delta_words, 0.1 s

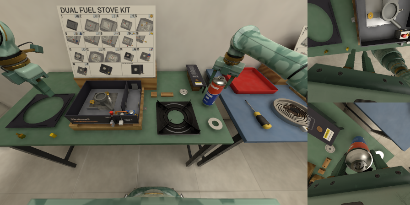R 337 369 442, 0 100 -1, 77 -1 -63, 66. L -420 302 307, 0 100 0, 94 0 -34, 20. Base. Head 0 50. Camera 545, 0 77 64, 100 0 0

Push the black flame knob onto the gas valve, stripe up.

R right 3 away 4 cw 16 close 10 L right 0 B500500500
